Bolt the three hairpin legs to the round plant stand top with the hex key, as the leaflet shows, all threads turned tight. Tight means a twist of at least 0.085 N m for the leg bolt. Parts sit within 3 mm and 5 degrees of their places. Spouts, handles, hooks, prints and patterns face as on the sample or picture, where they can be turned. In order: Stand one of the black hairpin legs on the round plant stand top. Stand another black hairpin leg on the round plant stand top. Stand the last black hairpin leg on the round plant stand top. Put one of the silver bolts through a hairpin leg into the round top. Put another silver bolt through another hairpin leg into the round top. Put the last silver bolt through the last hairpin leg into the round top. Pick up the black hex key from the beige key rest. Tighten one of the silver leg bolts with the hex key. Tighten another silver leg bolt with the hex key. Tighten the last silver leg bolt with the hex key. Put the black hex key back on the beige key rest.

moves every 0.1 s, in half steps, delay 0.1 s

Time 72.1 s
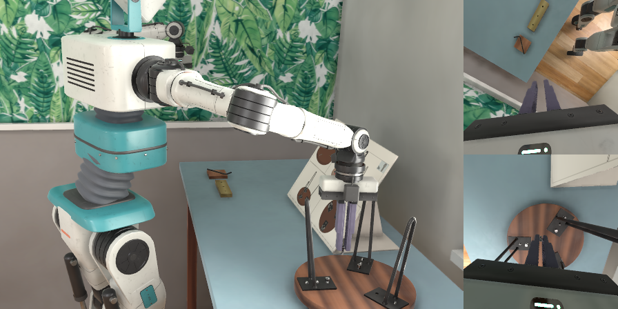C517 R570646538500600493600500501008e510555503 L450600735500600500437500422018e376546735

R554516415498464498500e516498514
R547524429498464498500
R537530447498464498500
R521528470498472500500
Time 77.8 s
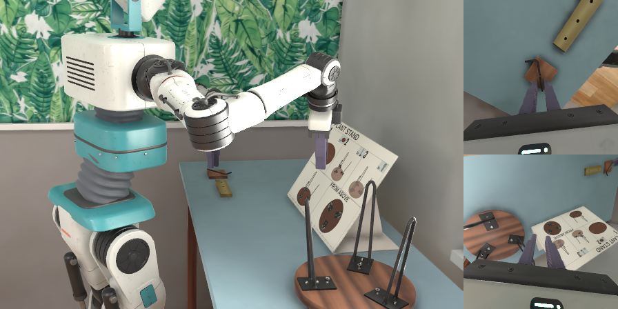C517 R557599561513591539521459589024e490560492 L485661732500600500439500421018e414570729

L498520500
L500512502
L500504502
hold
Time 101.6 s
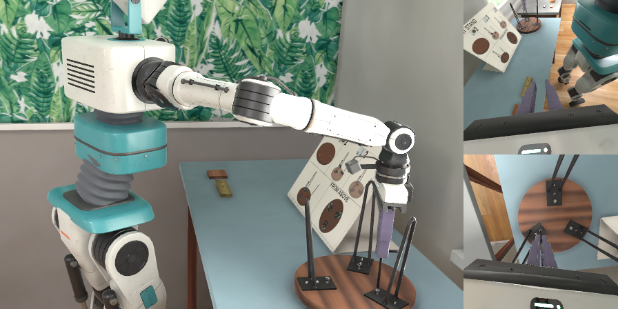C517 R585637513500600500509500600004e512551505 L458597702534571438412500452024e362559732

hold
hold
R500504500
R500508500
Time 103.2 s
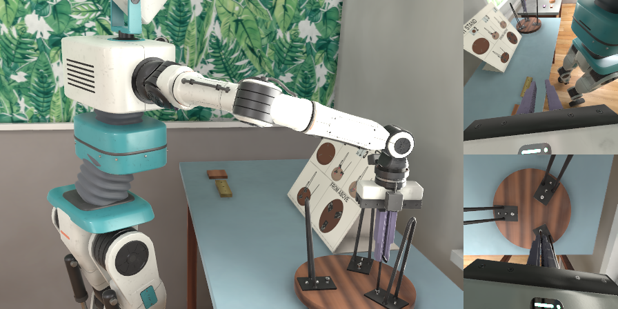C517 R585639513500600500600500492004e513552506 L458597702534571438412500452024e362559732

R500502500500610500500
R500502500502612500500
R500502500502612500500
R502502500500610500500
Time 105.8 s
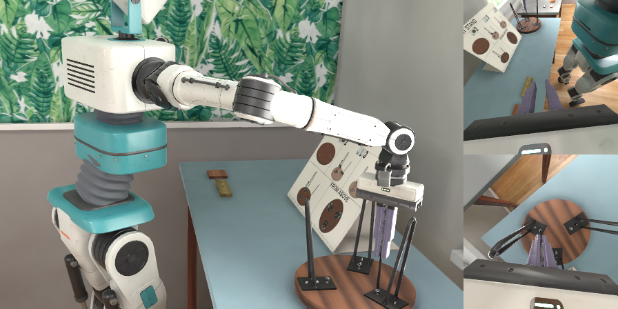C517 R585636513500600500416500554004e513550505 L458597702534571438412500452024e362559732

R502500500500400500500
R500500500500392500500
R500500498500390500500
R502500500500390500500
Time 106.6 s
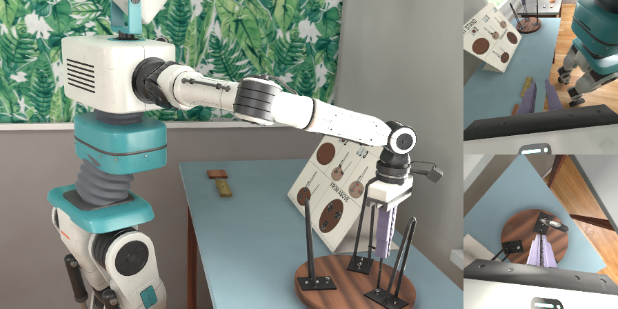C517 R585637513500600500445500417004e513551506 L458597702534571438412500452024e362559732

R500500500500388500500
R500500502502390500500
R500500502502390500500
R500500500500390500500
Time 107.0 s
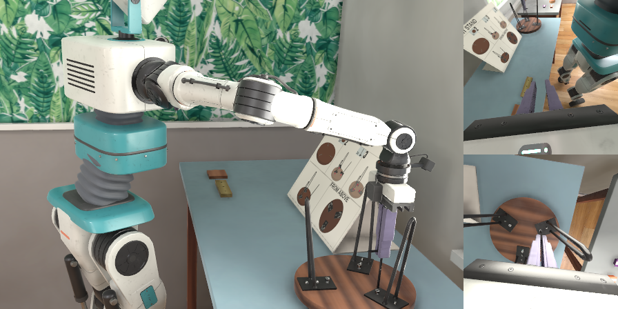C517 R586636513500600500526500403004e513551506 L458597702534571438412500452024e362559732

R500500500500390500500
R500500500500390500500
R500502500500390500500
R498500500500390500500
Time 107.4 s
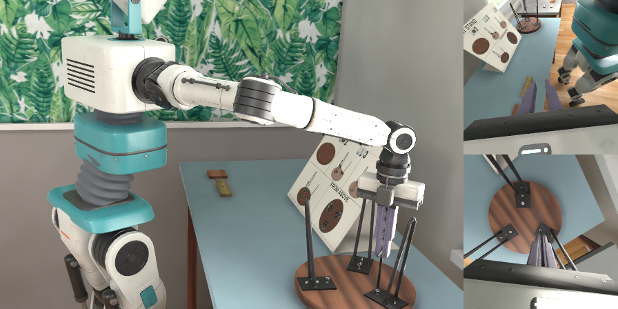C517 R586637513500600500589500454004e513551506 L458597702534571438412500452024e362559732

R498500500500390500500
R500500500500390500500
R500500500500390500500
R500500500500390500500
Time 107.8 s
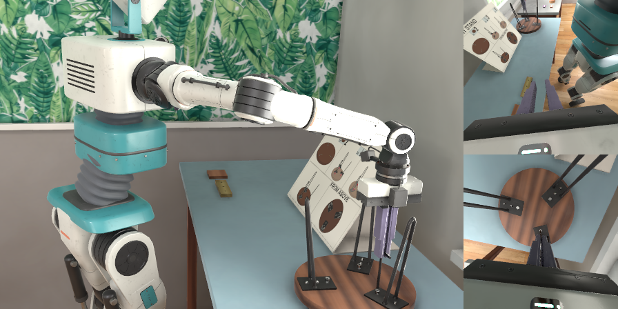C517 R585637513500600500594500535004e513550506 L458597702534571438412500452024e362559732

R500500500500390500500
R500500500500390500500
R498502500500396500500
R500500500500436500500
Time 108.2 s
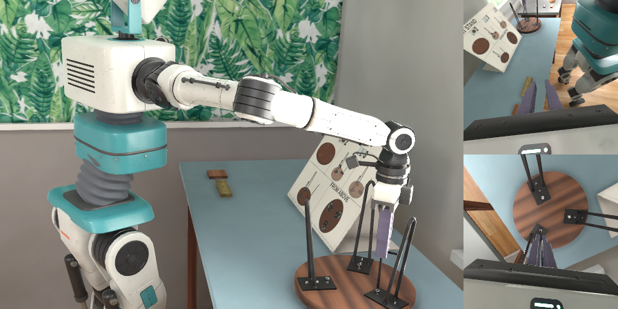C517 R585637513500600500537500593004e513550506 L458597702534571438412500452024e362559732

R500500500500478500500
R500500500
hold
hold
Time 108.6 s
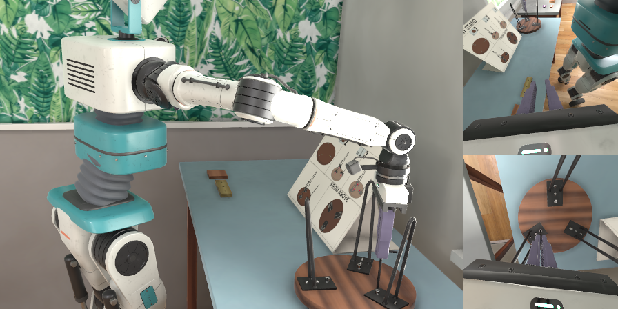C517 R585637513500600500509500600004e513550506 L458597702534571438412500452024e362559732

R500504500
R500508500
R500512500
R500510500500504500500
R500506500500532500500
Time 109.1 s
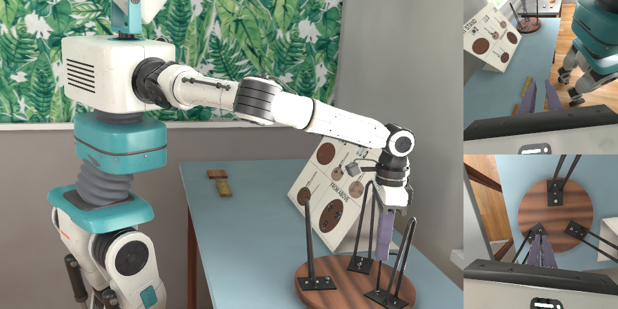C517 R585638513500600500509500600004e513551506 L458597702534571438412500452024e362559732

R500504500500562500500
R500502500500586500500
R500502500500602500500
R500502500500610500500
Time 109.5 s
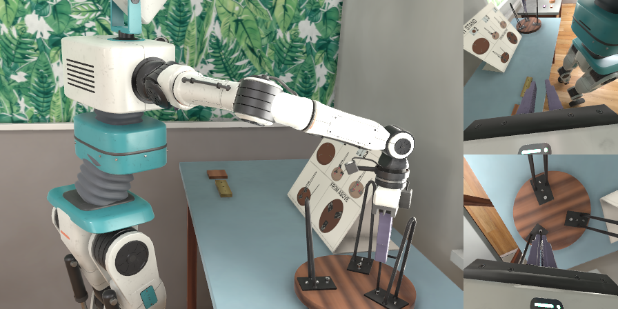C517 R585639513500600500549500587004e513551506 L458597703534571438412500452024e362559732

R500502500500610500500
R502502500500610500500
R502502500500610500500
R502502500500610500500
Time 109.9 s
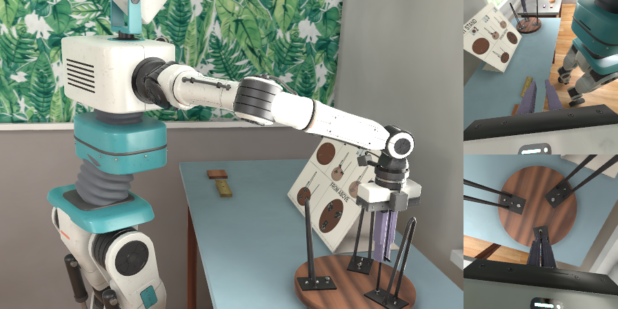C517 R585639513500600500594500533004e513551506 L458597702534571438412500452024e362559732

R500502500500610500500
R500502500500610500500
R500502500500610500500
R500502498500612500500
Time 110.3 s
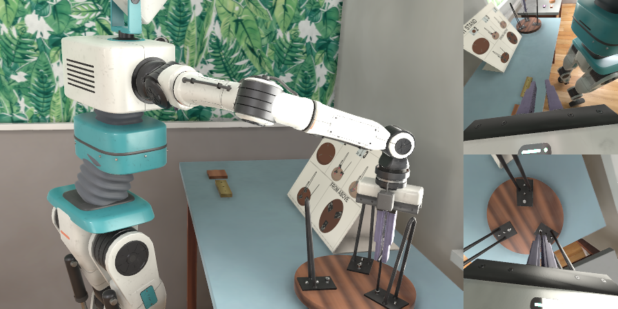C517 R585639513500600500582500443004e513551506 L458597702534571438412500452024e362559732

R500502498500612500500
R500502500500610500500
R500502500500610500500
R500502500500610500500
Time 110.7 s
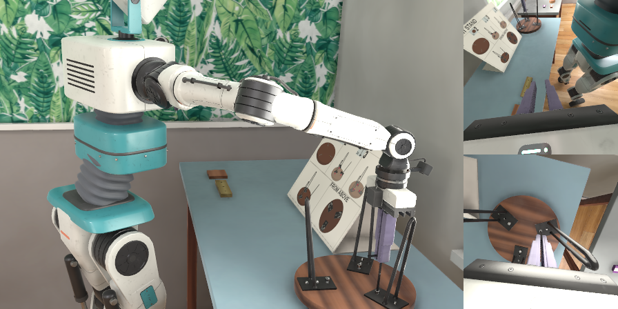C517 R585639513500600500512500401004e514551506 L458597703534571438412500452024e362559732

R500502500500610500500e498508498 Le500500498
R500502500500610500500
R500502500500610500500
R500502500500610500500
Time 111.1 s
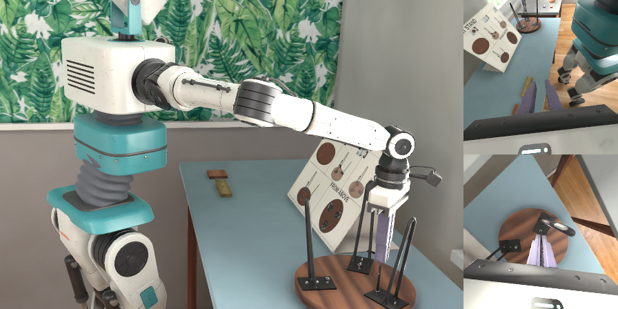C517 R585639513500600500443500418004e513552506 L458597702534571438412500452024e362559732

R500502500500610500500
R500502500500610500500
R500502500500610500500
R500502500500610500500
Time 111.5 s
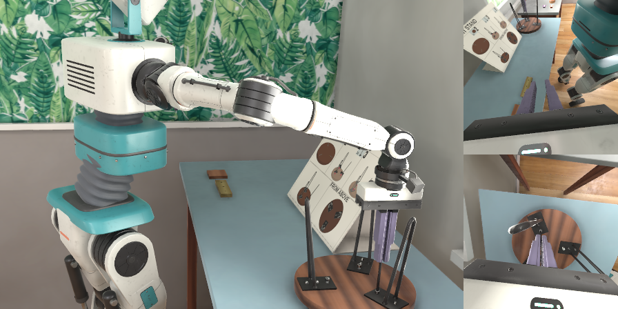C517 R585639513500600500400500498004e513551506 L458597703534571438412500452024e362559732

R500502500500604500500
R500502500500564500500
R502502498500522500500
hold
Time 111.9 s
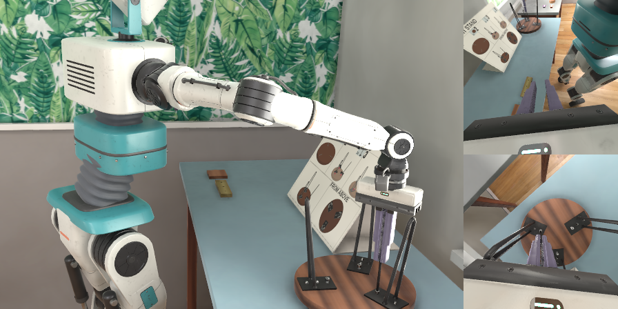C517 R585639513500600500420500560004e513551506 L458597703534571438412500452024e362559732

hold
R500492500500496500500e502488500 Le498488500
R500482500500490500500
R500482500500468500500
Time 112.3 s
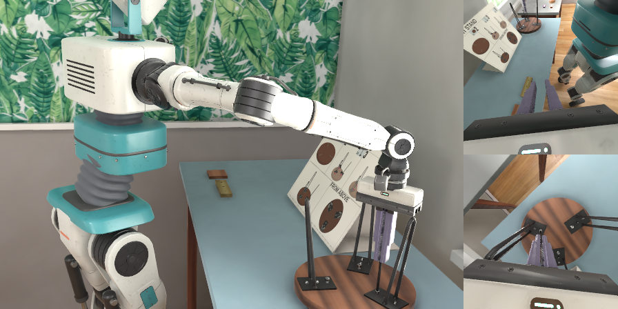C517 R585639513500600500422500563004e513550506 L458597702534571438412500452024e362558732

R500492500500440500500
R502496500500414500500
R502500498500398500500
R502500500500392500500
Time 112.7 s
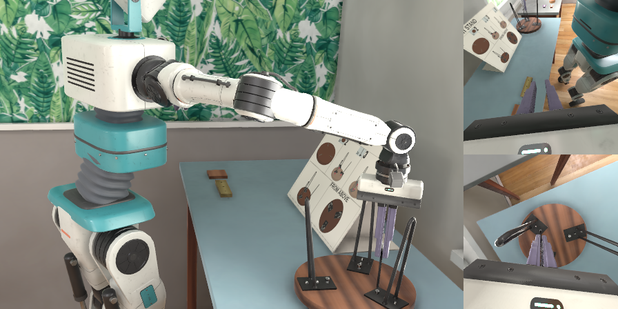C517 R585636513500600500403500525004e513549506 L458597702534571438412500452024e362557732

R500500500500390498500
R500500500500390498500
R500500500500390500500
R500500500500390500500
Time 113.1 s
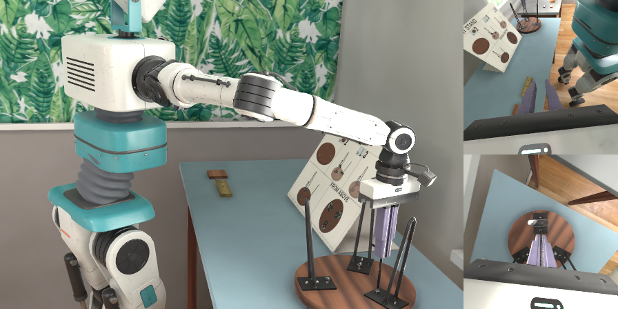C517 R585636513500600500416500446004e513549506 L458597702534571438412500452024e362557732

R502500500500390500500
R500500500500390500500
R500502502500390500500
R500500500500390500500
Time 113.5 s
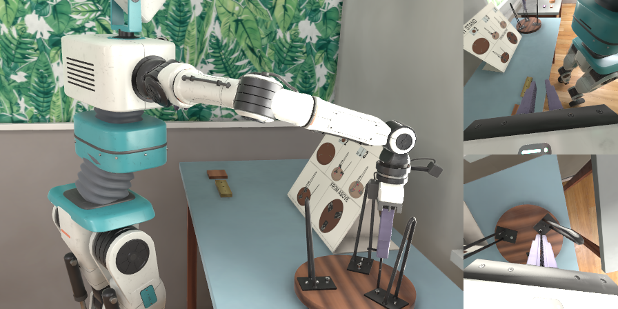C517 R585636513500600500474500404004e513549506 L458597702534571438412500452024e362557732

R500500500500390500500
R500500500500390500500
R500500500500390500500
R500500500500390500500
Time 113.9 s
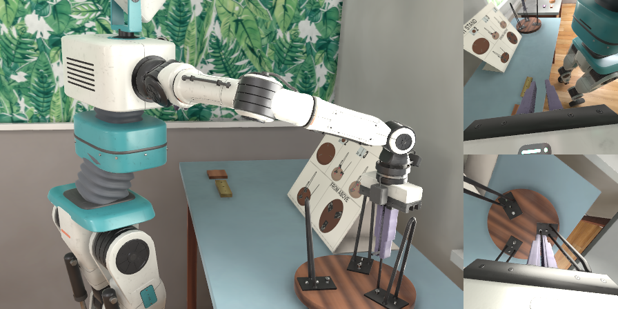C517 R585637513500600500562500422004e513549506 L458597702534571438412500452024e362557732

R500500502500390500500
R498502502500388500500
R498500500500388500500
R500500498500390500500
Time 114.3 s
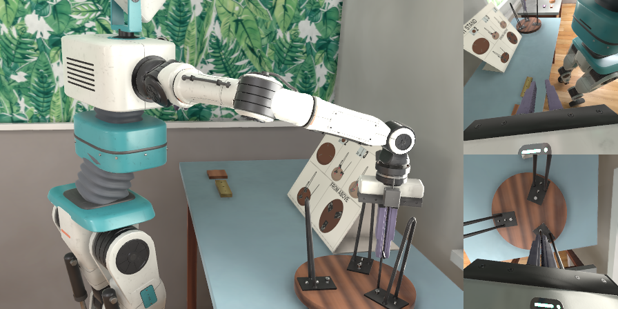C517 R585637513500600500600500494004e513549506 L458597702534571438412500452024e362557732

R500500500500390500500
R500502500500390500500
R500500500498390500500
R500500500498390500500
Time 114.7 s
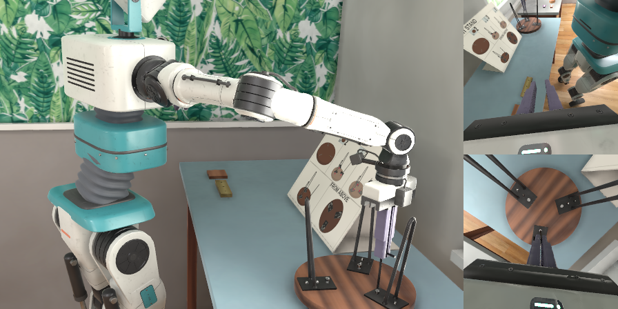C517 R585637513500600501578499563004e513549506 L458597702534571438412500452024e362557732

R500500500500398500500
R500500500500436500500
R500500500500478500500
hold
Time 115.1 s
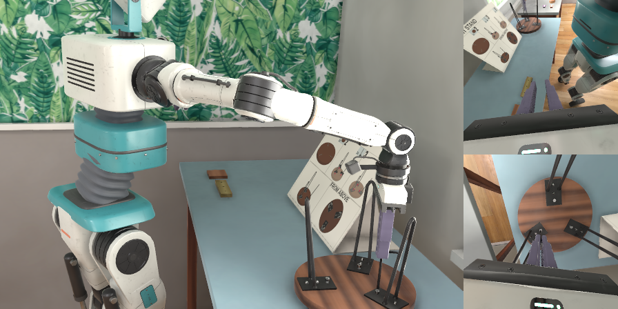C517 R585637513500600500510500599004e513549506 L458597702534571438412500452024e362557732

R500500500500500500500
hold
R498504500
R498510500
R500512500
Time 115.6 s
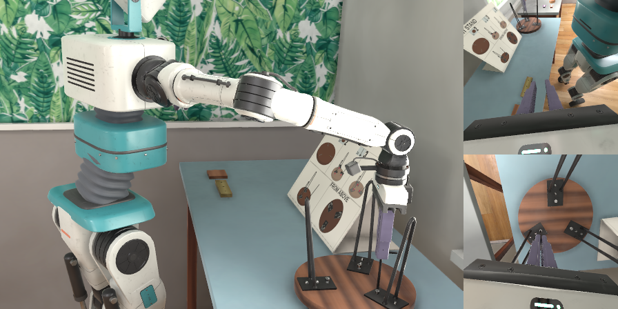C517 R585638513500600500509500600004e513549506 L458597702534571438412500452024e362557732

R500512500500506500500
R500506500500532500500
R500502500500562500500
R500502500500586500500
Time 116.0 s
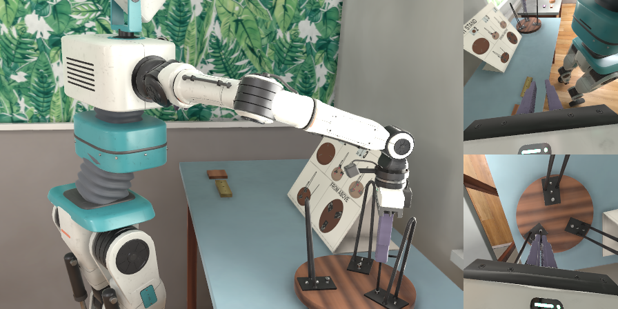C517 R585639513500600500525500597004e513550506 L458597702534571438412500452024e362557732

R500502500500602500500
R500502500500608500500
R500502500500610502500
R500502500500610500500
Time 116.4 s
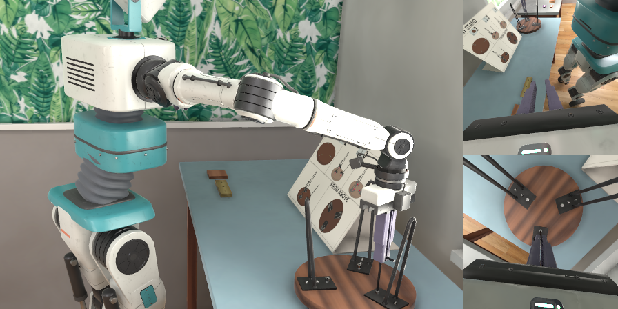C517 R585639513500600500585500552004e513550506 L458597702534571438412500452024e362557732

R500502500500610500500
R500502500500610500500
R500502500500612500500
R500502500500612500500
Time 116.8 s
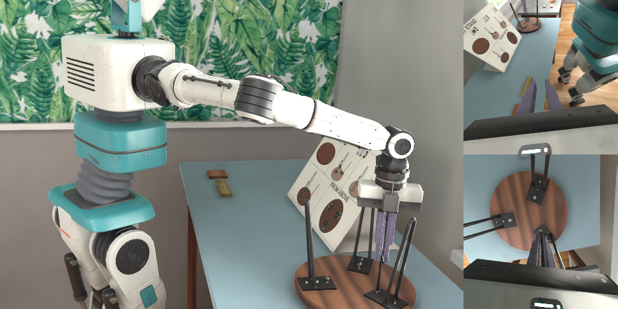C517 R585639513500600500596500471004e514550506 L458597702534571438412500452024e362557732

R500502498500610500500
R500502498500610500500
R500502498500610500500
R500502500500610500500
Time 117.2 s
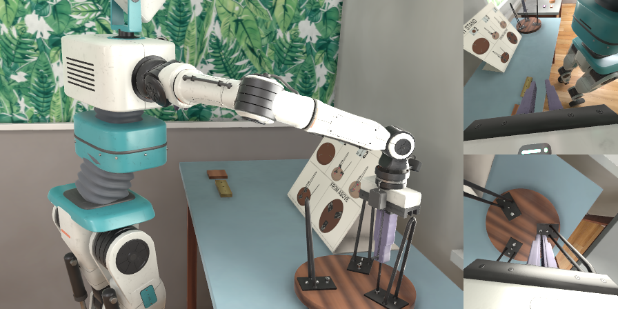C517 R585639513500600500542500409004e514550506 L458597703534571438412500452024e362557732

R500502500500610500500
R500502500500610500500
R500502500500610500500
R500502500500610500500
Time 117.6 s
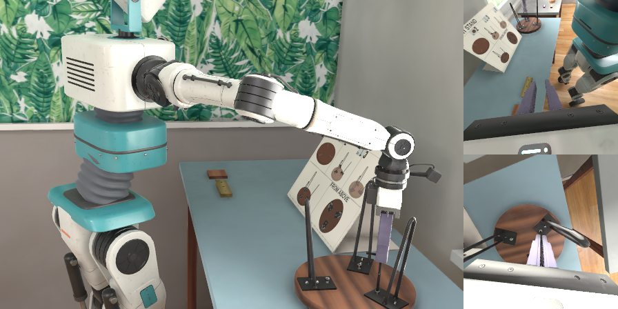C517 R585639513500600500471500404004e514550506 L458597702534571438412500452024e362557732

R500502498500610500500
R500504498500610500500
R500504500500610500500
R500504500500610500500
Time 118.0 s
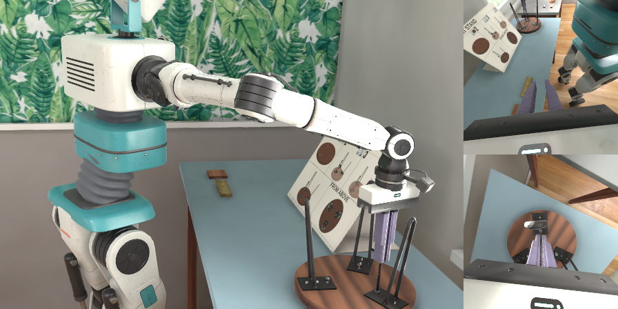C517 R585639513500600500410501457004e514549506 L458597703534571438412500452024e362557732

R500504500500610502500
R500504500500610502500
R500504500500604500500e498508498 Le500500498
R500504500500564500500
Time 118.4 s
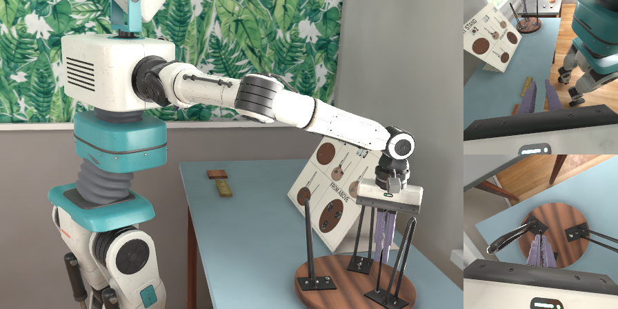C517 R585639513500600500408500539004e514550507 L458597703534571438412500452024e362557732

R500504500500522500500
hold
hold
R500492500500496500500
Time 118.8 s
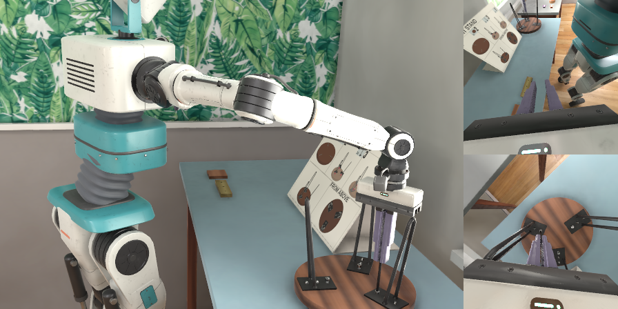C517 R585639513500600500423500564004e513550506 L458597703534571438412500452024e362557732

R500482500500490500500
R500482500500468500500
R500490500500440500500
R502498500500414500500
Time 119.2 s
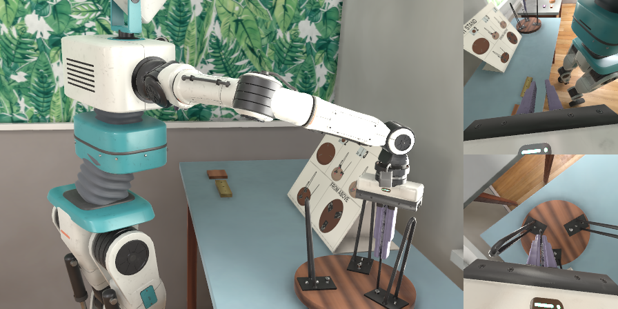C517 R585637513500600500413500549004e513549506 L458597702534571438412500452024e362557732

R502500500500398500500
R500502500500392500500
R500500500500390500500
R500500500500390500500
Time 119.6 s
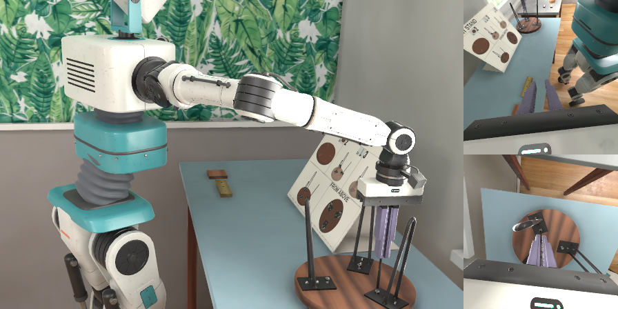C517 R585637513500600500403500475004e513549506 L458597702534571438412500452024e362557732

R502500500500390498500
R502500500500390498500
R500500500500390500500
R500500500500388500500
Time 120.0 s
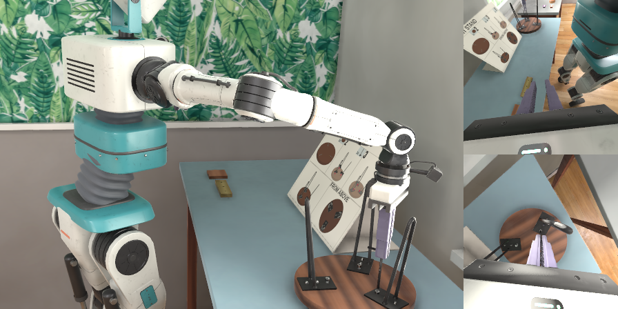C517 R585637513500600500454500411004e513549506 L458597702534571438412500452024e362557732

R500500500500390500500
R500500500500390500500
R500500502500390500500
R500500502500390500500
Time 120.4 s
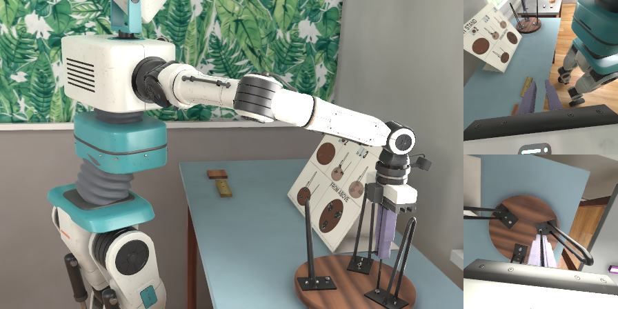C517 R585637513500600500525500403004e513549506 L458597702534571438412500452024e362557732

R500500500500390500500
R500500500500390500500
R500502500500390500500
R500502500500388500500
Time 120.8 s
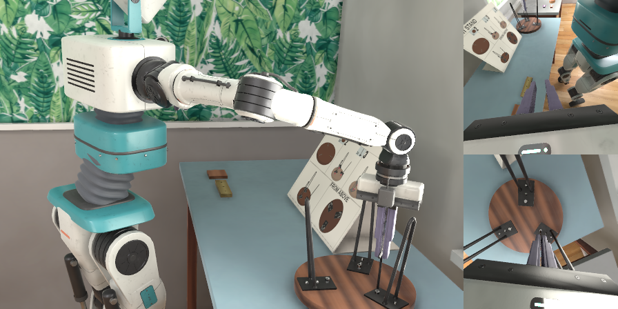C517 R585637513500600500589500454004e513549506 L458597702534571438412500452024e362557732

R498500500500388500500
R498500500500390500500
R500500500500390500500
R500502500500390500500
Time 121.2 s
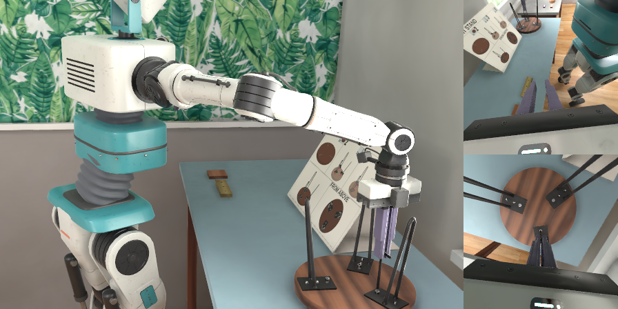C517 R585637513500600500589500545004e513549506 L458597702534571438412500452024e362557732

R500500500500390500500
R500500498498390500500
R500500500498398500500
R498500500500436500500
